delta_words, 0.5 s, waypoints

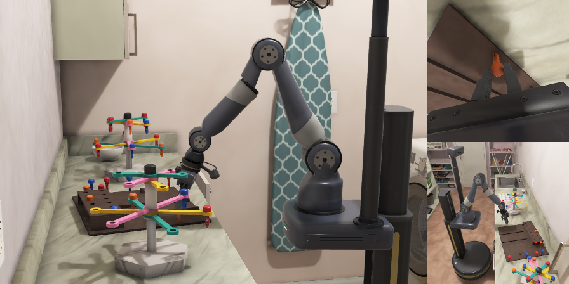R -108 559 1825, -30 95 3, -12 0 -99, 26. Base. Camera 633, 0 19 98, 100 0 0

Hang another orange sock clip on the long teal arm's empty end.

R right 7 up 17 near 1 close 26 B500500500
